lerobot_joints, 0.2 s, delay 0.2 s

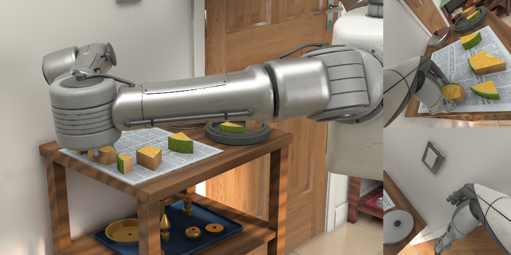R joints 73 85 -32 93 -95 92 -154, 585 -381 330, 0 0 -100, 100 0 0, 104, tips 9 -10 133, 25 112 135, 7 113 135, -11 113 131. L joints 74 50 -66 101 103 -58 -29, 632 67 33, 0 0 -100, -1 100 0, 25, tips 14 -20 134, 17 -74 135, 6 -47 76, -11 -43 68. Torso joints 547. Camera -114 1210 546, 40 -86 -33, -91 -42 -1
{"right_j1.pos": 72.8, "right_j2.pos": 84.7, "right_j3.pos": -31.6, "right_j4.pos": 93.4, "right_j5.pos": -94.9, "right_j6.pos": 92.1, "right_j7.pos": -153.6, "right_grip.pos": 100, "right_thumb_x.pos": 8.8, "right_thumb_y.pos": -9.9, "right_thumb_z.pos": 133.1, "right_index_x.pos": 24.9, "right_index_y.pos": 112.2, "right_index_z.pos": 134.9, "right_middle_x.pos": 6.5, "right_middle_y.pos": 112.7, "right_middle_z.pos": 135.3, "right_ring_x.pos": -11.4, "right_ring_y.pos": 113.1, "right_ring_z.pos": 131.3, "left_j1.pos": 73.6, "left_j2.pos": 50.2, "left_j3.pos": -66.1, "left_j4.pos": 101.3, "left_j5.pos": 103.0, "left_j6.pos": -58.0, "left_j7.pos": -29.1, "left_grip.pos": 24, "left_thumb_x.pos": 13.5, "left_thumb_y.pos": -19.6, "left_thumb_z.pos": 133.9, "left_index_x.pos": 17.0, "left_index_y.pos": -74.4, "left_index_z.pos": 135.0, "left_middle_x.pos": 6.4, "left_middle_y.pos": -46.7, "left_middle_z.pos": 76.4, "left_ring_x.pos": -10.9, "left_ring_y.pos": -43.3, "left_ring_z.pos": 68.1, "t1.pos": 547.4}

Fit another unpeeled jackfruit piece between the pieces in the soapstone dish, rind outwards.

{"right_j1.pos": 72.4, "right_j2.pos": 84.6, "right_j3.pos": -31.1, "right_j4.pos": 93.5, "right_j5.pos": -95.1, "right_j6.pos": 92.3, "right_j7.pos": -153.6, "right_grip.pos": 100, "right_thumb_x.pos": 8.8, "right_thumb_y.pos": -9.9, "right_thumb_z.pos": 133.1, "right_index_x.pos": 24.9, "right_index_y.pos": 112.2, "right_index_z.pos": 134.9, "right_middle_x.pos": 6.5, "right_middle_y.pos": 112.7, "right_middle_z.pos": 135.4, "right_ring_x.pos": -11.4, "right_ring_y.pos": 113.0, "right_ring_z.pos": 131.4, "left_j1.pos": 77.0, "left_j2.pos": 50.9, "left_j3.pos": -64.9, "left_j4.pos": 101.9, "left_j5.pos": 106.5, "left_j6.pos": -60.6, "left_j7.pos": -29.0, "left_grip.pos": 9, "left_thumb_x.pos": 14.4, "left_thumb_y.pos": -27.8, "left_thumb_z.pos": 132.9, "left_index_x.pos": 16.8, "left_index_y.pos": -68.2, "left_index_z.pos": 134.1, "left_middle_x.pos": 7.0, "left_middle_y.pos": -46.7, "left_middle_z.pos": 71.7, "left_ring_x.pos": -10.9, "left_ring_y.pos": -44.3, "left_ring_z.pos": 63.2, "t1.pos": 548.1}
